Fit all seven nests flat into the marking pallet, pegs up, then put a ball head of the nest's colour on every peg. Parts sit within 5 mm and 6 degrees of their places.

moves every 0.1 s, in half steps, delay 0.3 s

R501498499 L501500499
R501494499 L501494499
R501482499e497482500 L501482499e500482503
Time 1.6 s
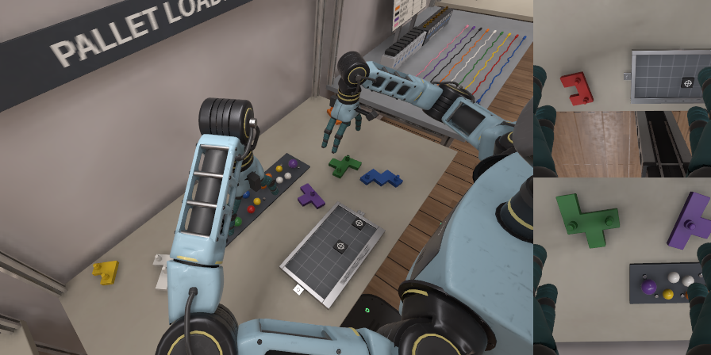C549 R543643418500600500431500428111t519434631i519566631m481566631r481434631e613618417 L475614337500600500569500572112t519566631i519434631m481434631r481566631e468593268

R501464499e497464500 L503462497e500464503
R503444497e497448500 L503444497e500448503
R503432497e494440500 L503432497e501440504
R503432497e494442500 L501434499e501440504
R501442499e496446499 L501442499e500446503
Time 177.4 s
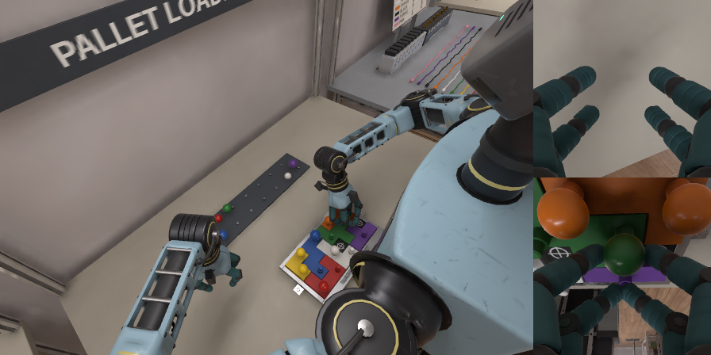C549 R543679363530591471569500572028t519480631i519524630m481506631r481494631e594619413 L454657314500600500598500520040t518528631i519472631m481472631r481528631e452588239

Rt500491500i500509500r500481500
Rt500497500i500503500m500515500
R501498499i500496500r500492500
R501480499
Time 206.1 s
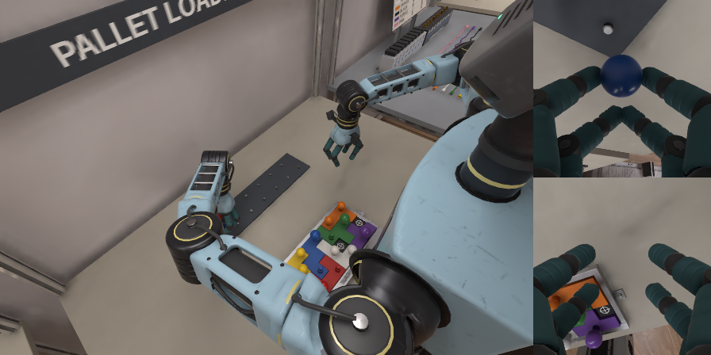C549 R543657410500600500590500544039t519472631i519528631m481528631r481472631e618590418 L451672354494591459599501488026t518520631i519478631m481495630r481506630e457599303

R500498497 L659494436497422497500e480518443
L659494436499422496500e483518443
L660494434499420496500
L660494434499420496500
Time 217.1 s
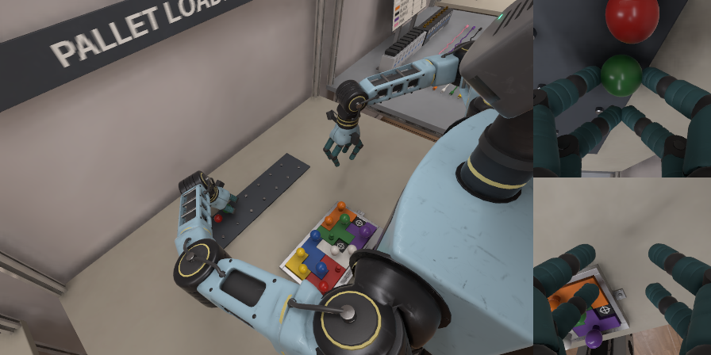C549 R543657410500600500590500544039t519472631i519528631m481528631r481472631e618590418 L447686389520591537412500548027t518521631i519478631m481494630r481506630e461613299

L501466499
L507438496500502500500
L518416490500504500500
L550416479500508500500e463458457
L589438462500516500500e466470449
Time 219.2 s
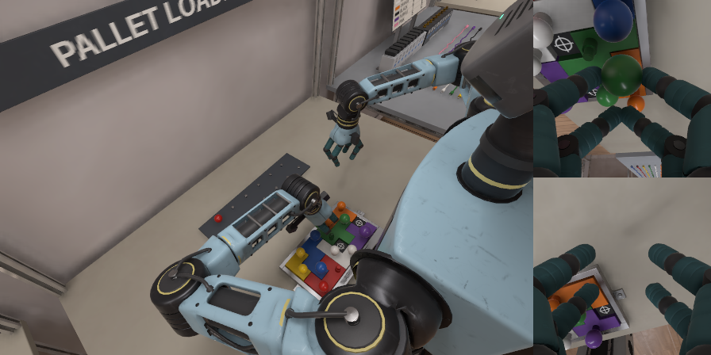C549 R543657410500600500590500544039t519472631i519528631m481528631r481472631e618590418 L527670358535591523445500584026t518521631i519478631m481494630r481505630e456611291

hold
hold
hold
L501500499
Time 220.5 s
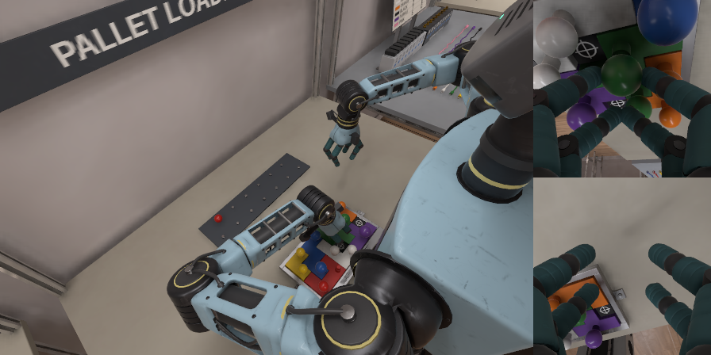C549 R543657410500600500590500544039t519472631i519528631m481528631r481472631e618590418 L532678355536591521448500586026t518521631i519478631m481494630r481505630e458615291

L500504497
hold
hold
L500498497
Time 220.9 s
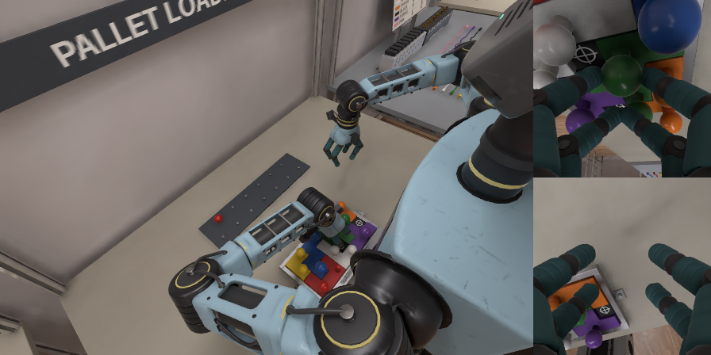C549 R543657410500600500590500544039t519472631i519528631m481528631r481472631e618590418 L532679355536591521448500586026t518521631i519478631m481494630r481505630e458616291

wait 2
L500500497
Lt500494499i500509498m500507497r500492497
Lt500499500i500502500m500501500r500499500
Lt500502500i500498500m500498500r500502500
Lt500504500i500496500m500496500r500504500
Lt500508500i500492500m500489500r500511500
Lt500510500i500490500m500482501r500519501
Lt500504500i500495500m500483501
Lt500499500i500501500r500512500
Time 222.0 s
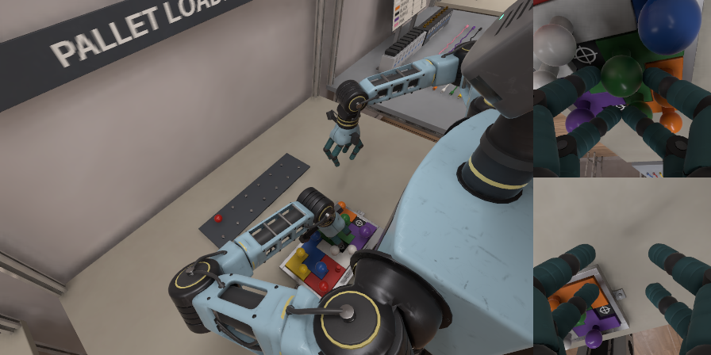C549 R543657410500600500590500544039t519472631i519528631m481528631r481472631e618590418 L532679355536591521448500586035t518525631i519474631m481490630r481510631e458616291

hold
hold
L500492497
L500470497r500501500
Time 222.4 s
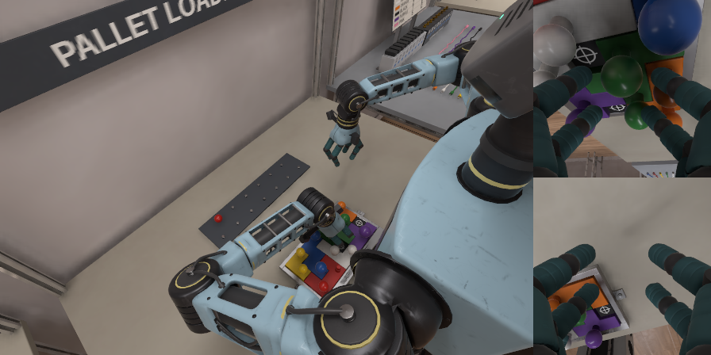C549 R543657410500600500590500544039t519472631i519528631m481528631r481472631e618590418 L532679355536591521448500586042t518528631i519471631m481474631r481526631e458616291

L490450499500498500500t500498499i500503499m500504499r500497499
L463436505500494500500t500495499i500508498m500509498r500492498
L428440512500488500500t500499500i500503500m500503500r500498500
L387464522500482500500t500496500i500507499m500507499r500493499
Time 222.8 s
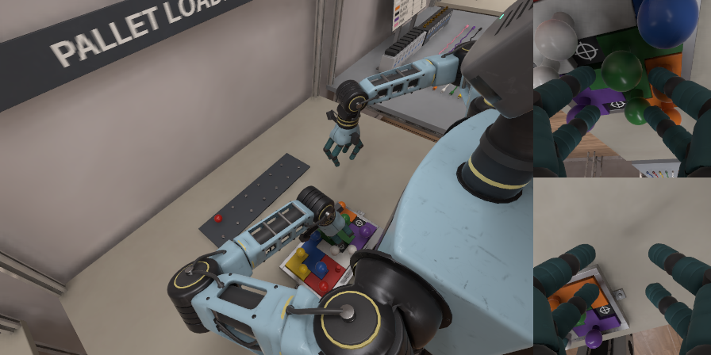C549 R543657410500600500590500544039t519472631i519528631m481528631r481472631e618590418 L532675355536591521448500585039t518527631i519472631m481473631r481527631e457614291

L358488528500478500500t500501501i500498501m500496501r500503501
L340504532500474500500
L334508532500474500500e480476452
L334512532501472501500
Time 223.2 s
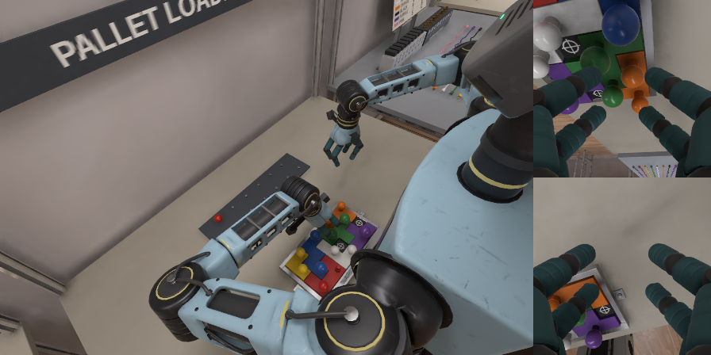C549 R543657410500600500590500544039t519472631i519528631m481528631r481472631e618590418 L517668359534591524441500581030t518524631i519478630m481480631r481521630e453609284

L334512532501472501500
L334514532501472501500
L333516533501472501500
L334518532501474501500
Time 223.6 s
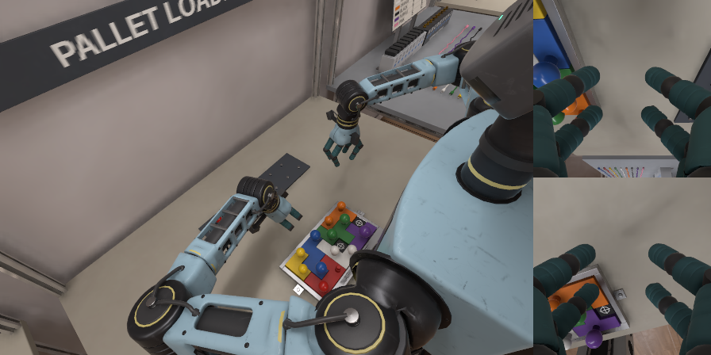C549 R543657409500600500590500544039t519472631i519528631m481528631r481472631e618590418 L489670365530591529429501571034t518525631i519475631m481475631r481525631e450606278

L334520532501474501500
L341520530501474501500
L356518528500474503500
L385514521500480503500
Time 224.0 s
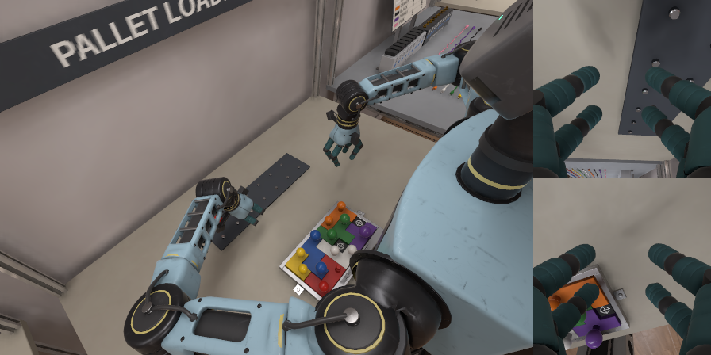C549 R543657409500600500590500544039t519472631i519528631m481528631r481472631e618590418 L462673372526591533420501560034t518525631i519475631m481475631r481525631e450606278

L421510514500486503500
L456506507
hold
L496500501
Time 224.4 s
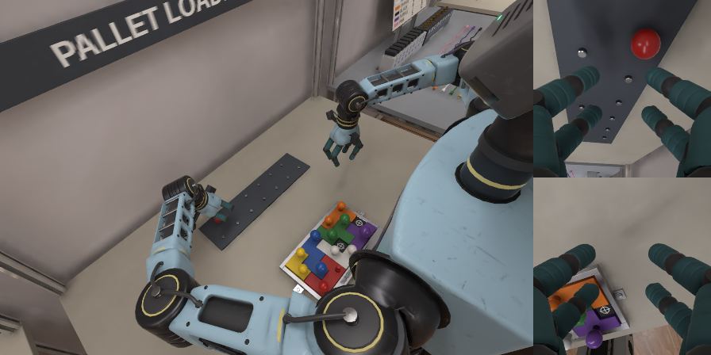C549 R543657410500600500590500544039t519472631i519528631m481528631r481472631e618590418 L441676376522591536413502550034t518525631i519475631m481475631r481525631e452607285

L500498500501498501500
L501498499
hold
hold
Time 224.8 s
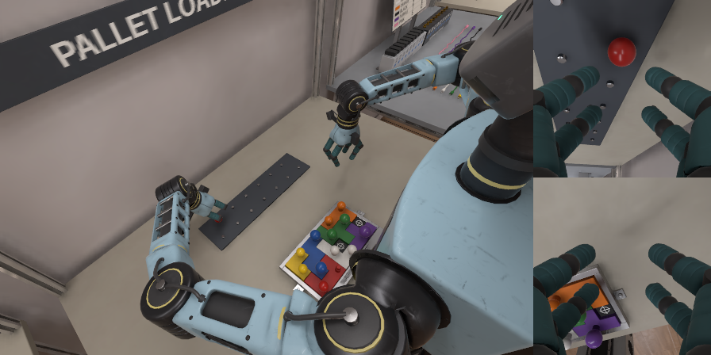C549 R543657409500600500590500544039t519472631i519528631m481528631r481472631e618590418 L439676377521591537413501549034t518525631i519475631m481475631r481525631e453607286

L504512501
L508526506
L510540510
L510546510
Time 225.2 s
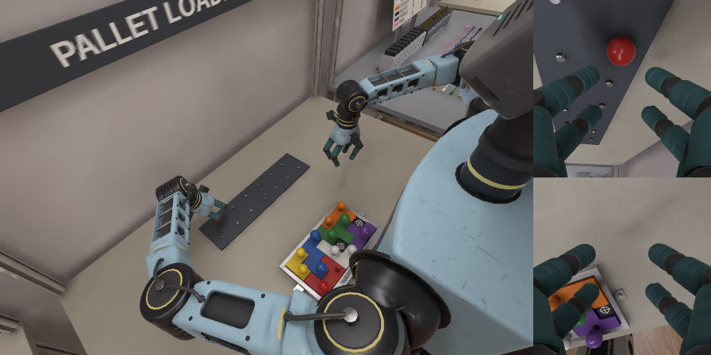C549 R543657409500600500590500544039t519472631i519528631m481528631r481472631e618590418 L439677377521591537412500548034t518525631i519475631m481475631r481525631e453608286

L507544507
L506534506
hold
L503508500
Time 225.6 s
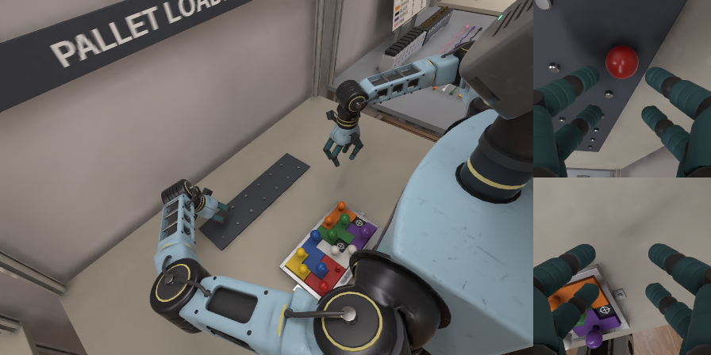C549 R543657410500600500590500544039t519472631i519528631m481528631r481472631e618590418 L440684379521591537412501548034t518525631i519475631m481475631r481525631e455611290

hold
Lt500494500i500505500m500505500r500495500
hold
Li500505500m500505500
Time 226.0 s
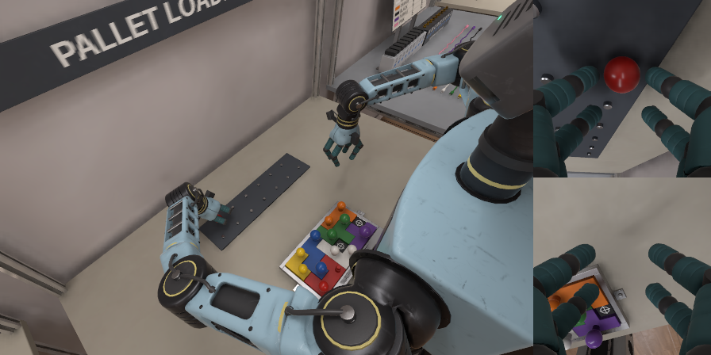C549 R543657409500600500590500544039t519472631i519528631m481528631r481472631e618590418 L440686379521591537412500548034t518525631i519475631m481475631r481525631e456612291

Lt500494500i500505500m500506500r500495500
Lt500499500i500501500m500505500r500495500
Lm500505500
Lm500506500r500495500
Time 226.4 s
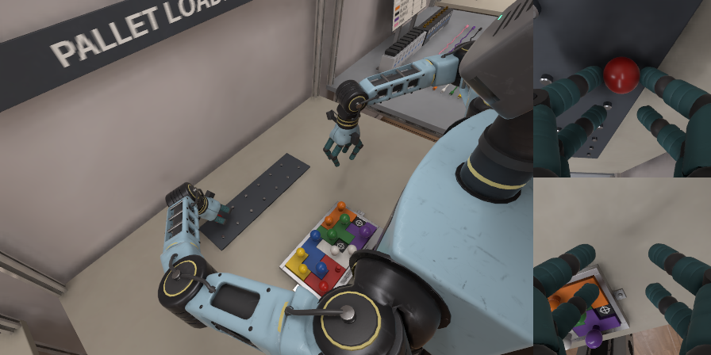C549 R543657409500600500590500544039t519472631i519528631m481528631r481472631e618590418 L440686380521591537412500548025t518520632i519479631m481480631r481520631e456612291

Lm500505500r500495500
Lm500505500
Lm500506499r500495500
Lm500506500r500495500
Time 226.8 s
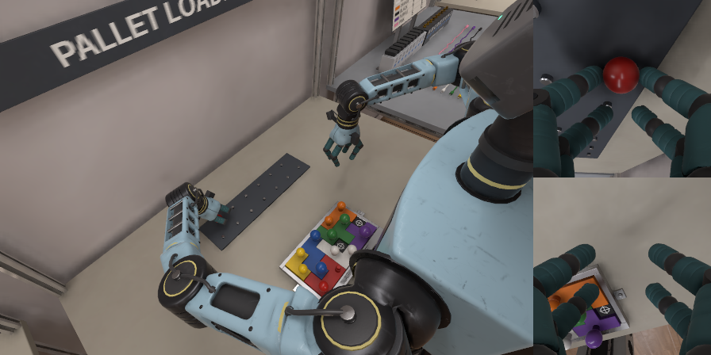C549 R543657409500600500590500544039t519472631i519528631m481528631r481472631e618590418 L440686379521591537412500548026t518520632i519478632m481486631r481515631e456612291

Lm500505500
Lm500504500r500495500
Lm500504500r500495500
Lt500498499i500502499m500501499r500499499
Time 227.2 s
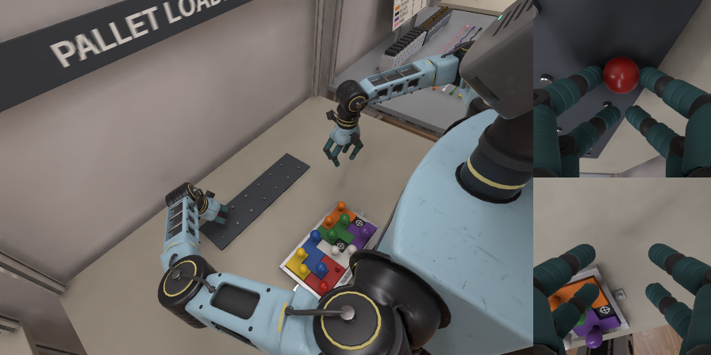C549 R543657409500600500590500544039t519472631i519528631m481528631r481472631e618590418 L440686379521591537412500548026t518520632i519478632m481492631r481510631e456612291

Lt500494498i500508498m500506497r500495497
Lt500491497i500514496m500512494r500490495
L500488497t500489496i500517494m500514492r500486493
L500466497m500513493
L507438493500504500500
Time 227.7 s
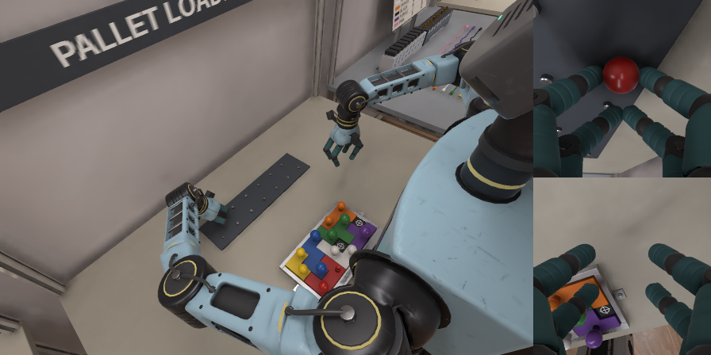C549 R543657409500600500590500544039t519472631i519528631m481528631r481472631e618590418 L440686380521591537412500548024t518519631i519479631m481494631r481507630e456612291

L521414487500510500500
L548416472500526500500
L585438452500548500500
L615466434500566500500
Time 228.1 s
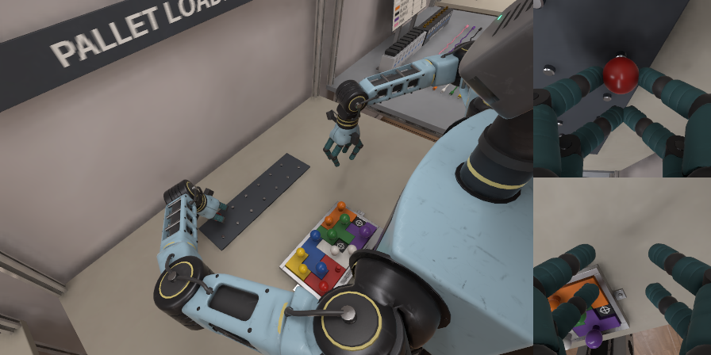C549 R543657410500600500590500544039t519472631i519528631m481528631r481472631e618590418 L441680379521591537413500549022t518518631i519480631m481496630r481507630e453608288

L635484423499578499500
L643492420499582499500e493496465
L645496419499584499500e496496476
L646496420497584497500
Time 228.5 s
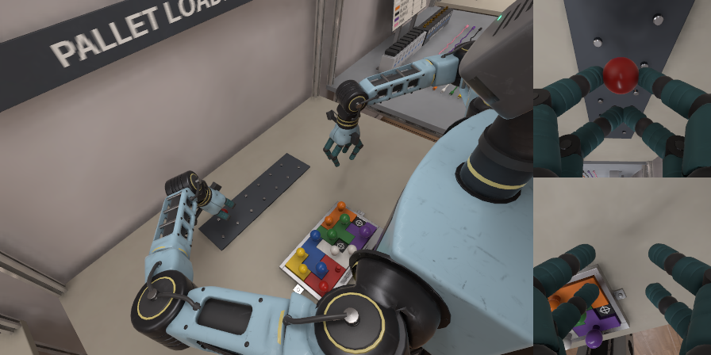C549 R543657409500600500590500544039t519472631i519528631m481528631r481472631e618590418 L454671372528591531428499570022t518518631i519480631m481496630r481507630e450606279

L646498417497584497500
L647496419497584497500
L647496419499584496500
L647496419500584497500
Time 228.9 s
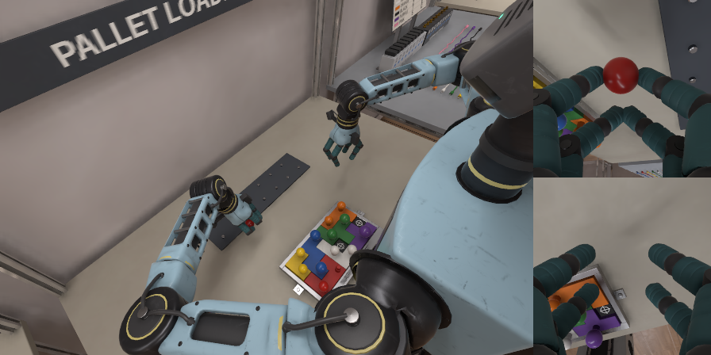C549 R543657409500600500590500544039t519472631i519528631m481528631r481472631e618590418 L477670358538591514467499594022t518518631i519480631m481496630r481507630e449605275

L647496419499584499500
L647496419499584499500
L646496420499584499500
L638502426499578499500e528518579
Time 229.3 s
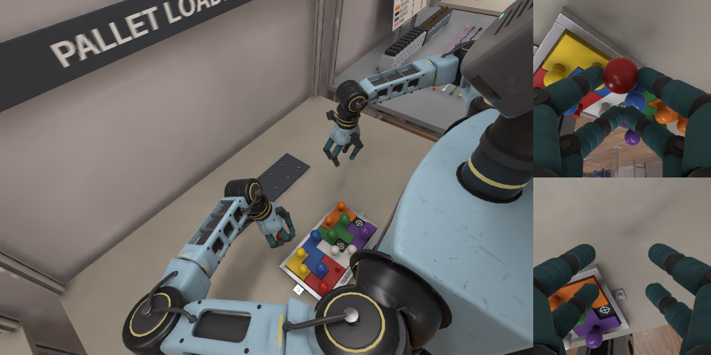C549 R543657409500600500590500544039t519472631i519528631m481528631r481472631e618590418 L501670345541591495512499599022t518518631i519480631m481496630r481507630e450607278

L622510433499568499500
L591524447499552499500
L554538466499532499500
L526538483
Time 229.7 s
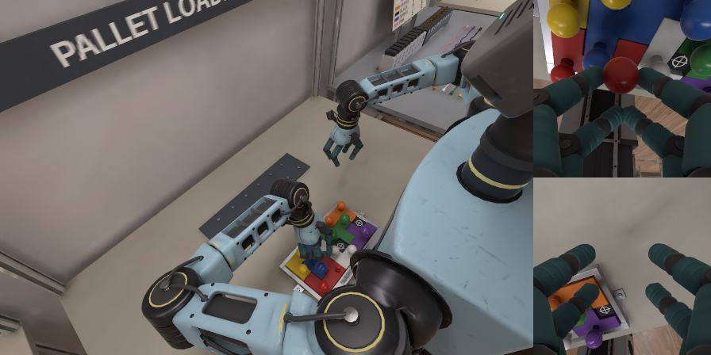C549 R543657409500600500590500544039t519472631i519528631m481528631r481472631e617590418 L524670332535591477555500584022t518518631i519480631m481496630r481507630e455610289

L509526492
hold
hold
hold
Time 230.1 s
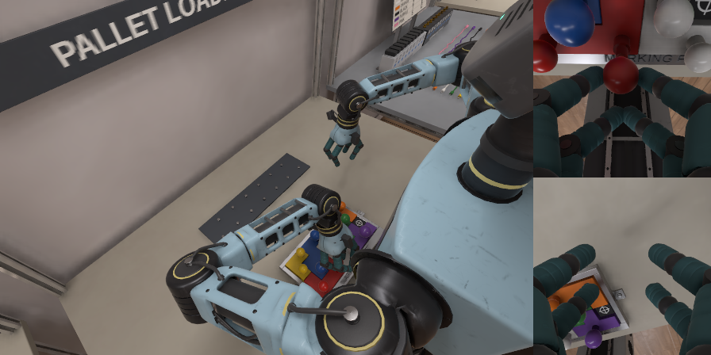C549 R543657410500600500590500544039t519472631i519528631m481528631r481472631e617590418 L532675327530591470569501572022t518518631i519480631m481496630r481507630e458613294

hold
hold
L503500497t500491498
L503502497
L503506497
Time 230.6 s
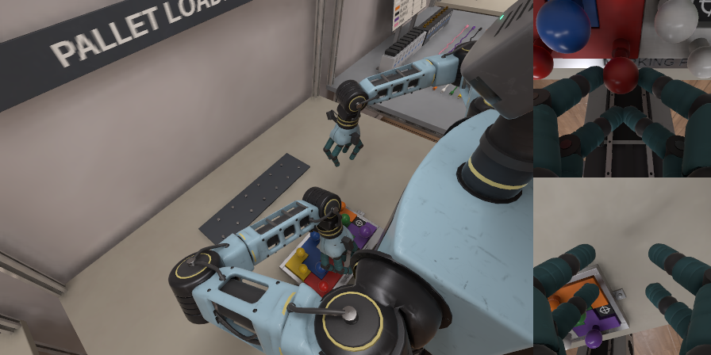C549 R543657410500600500590500544039t519472631i519528631m481528631r481472631e618590418 L533676326530591471569500572022t518518631i519480631m481496630r481507630e458614294

L500508497
L500510497
L500512497
L500514497
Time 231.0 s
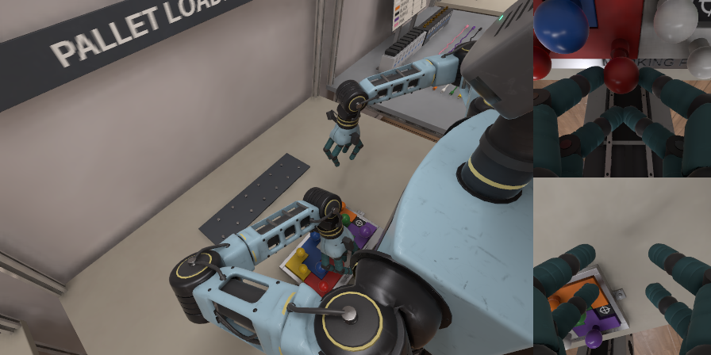C549 R543657410500600500590500544039t519472631i519528631m481528631r481472631e618590418 L533677326530591470569500572022t518518631i519480631m481496630r481507630e458614294

L500512497
L500510497
L501508499
hold
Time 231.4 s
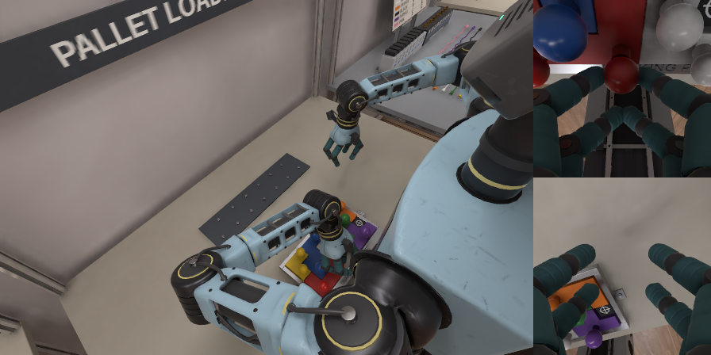C549 R543657410500600500590500544039t519472631i519528631m481528631r481472631e618590418 L533679326530591470569500572022t518518631i519480631m481496630r481507630e459615294

hold
hold
L500500497
hold
hold
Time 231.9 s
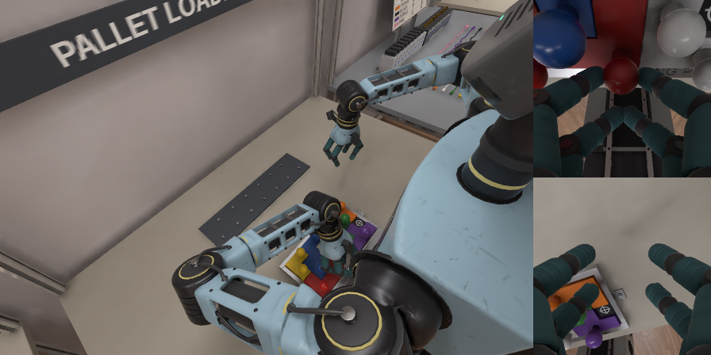C549 R543657410500600500590500544039t519472631i519528631m481528631r481472631e618590418 L533679326530591471569500572022t518518631i519480631m481496630r481507630e459615294

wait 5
Lt500493498i500511496m500509496r500491496
Lt500498499i500503499m500503499r500497499
Lt500501500i500499500m500499500r500501500
Lt500504500i500497500m500497500r500504500
Lt500505500i500495500m500494500r500507500
Lt500511500i500489500m500482500r500516500
Lt500506500i500493500
Lt501502500i500499500m500486500r500511500
Lt501498500i500503500m500493500
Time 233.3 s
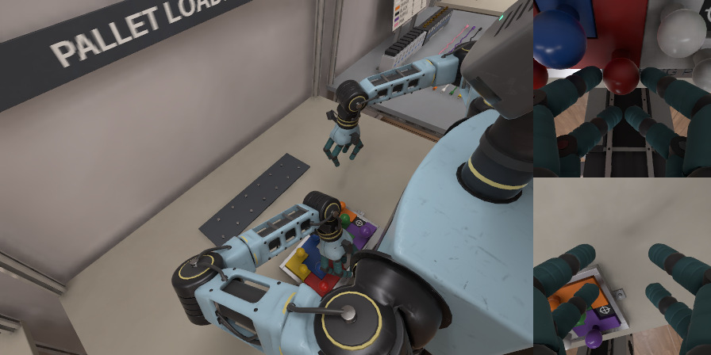C549 R543657410500600500590500544039t519472631i519528631m481528631r481472631e618590418 L533680326530591471569500572034t518524631i519475631m481489631r481514631e459615294

Li500504500r500503500
L500494497
L500474497
L494452497501498501500
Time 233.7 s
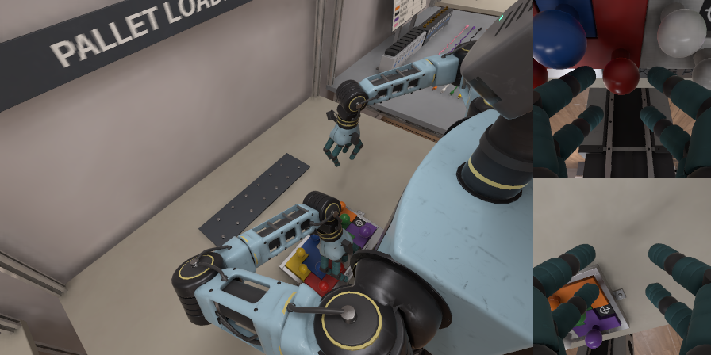C549 R543657410500600500590500544039t519472631i519528631m481528631r481472631e618590418 L533680326530591471569500572037t519526631i519473631m481476631r481524631e459615294

L472432494503492503500
L442426487504484507500
L400438478510470513500
L367456471511460517500
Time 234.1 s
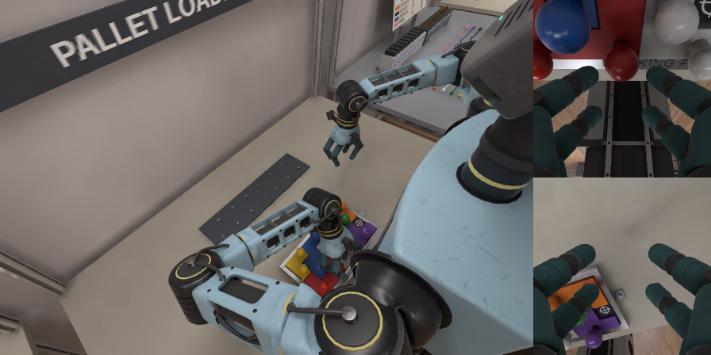C549 R543657410500600500590500544039t519472631i519528631m481528631r481472631e618590418 L532675326530591471569500573036t519526631i519474631m481475631r481525631e458614294

L346468467513454521500
L339474465511452523500
L336476465510452524500
L335478467508452525500
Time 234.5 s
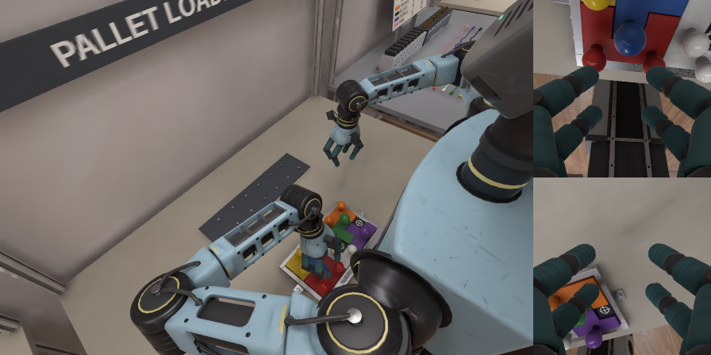C549 R543657410500600500590500544039t519472631i519528631m481528631r481472631e618590418 L513665324527595483552500585036t519526631i519474631m481475631r481525631e449603275

L335478467507452527500
L336478468506452528500
L339478468503452528500
L349478470501454527500
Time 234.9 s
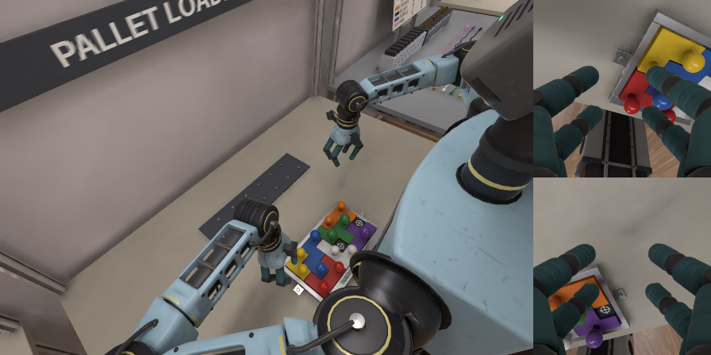C549 R543657409500600500590500544039t519472631i519528631m481528631r481472631e618590418 L486661319518598495528500596036t519526631i519474631m481475631r481525631e448595252

L377482475500462523500
L410486480500472517500
L448492487
hold
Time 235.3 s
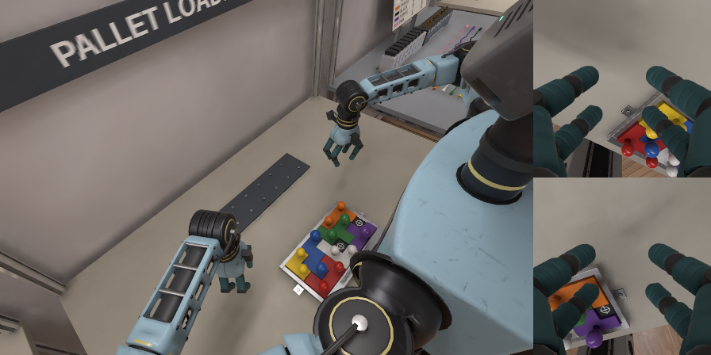C549 R543657409500600500590500544039t519472631i519528631m481528631r481472631e618590418 L461658315505600500502500600036t519526631i519474631m481475631r481525631e452591240

L492498497
hold
hold
hold
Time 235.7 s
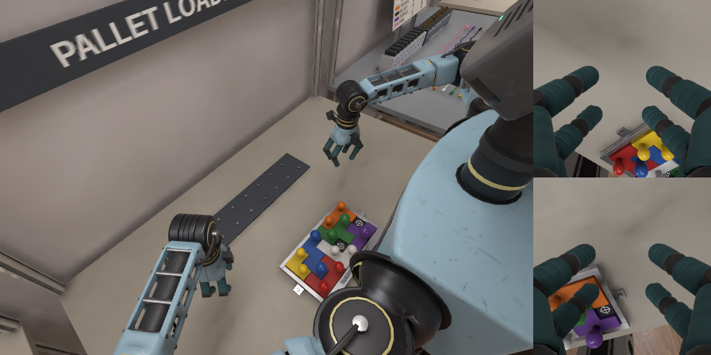C549 R543657409500600500590500544039t519472631i519528631m481528631r481472631e618590418 L454657314500600500496500600036t519526631i519474631m481475631r481525631e452590238

hold
hold
hold
hold
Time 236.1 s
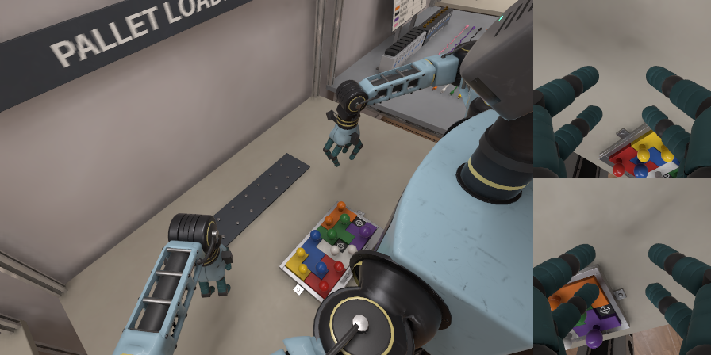C549 R543657409500600500590500544039t519472631i519528631m481528631r481472631e618590418 L454657314500600500496500600036t519526631i519474631m481475631r481525631e452590238

hold
hold
hold
hold
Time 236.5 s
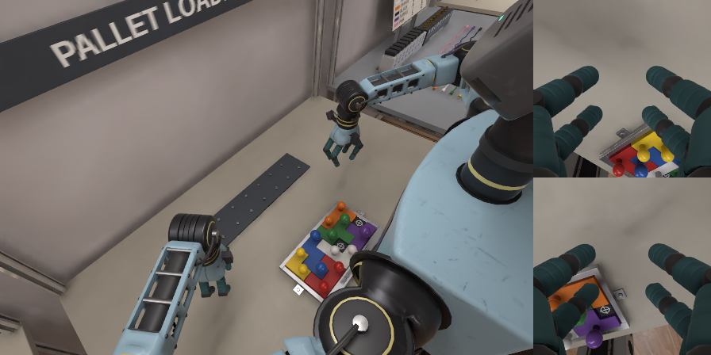C549 R543657409500600500590500544039t519472631i519528631m481528631r481472631e618590418 L454657314500600500496500600036t519526631i519474631m481475631r481525631e452590238

done
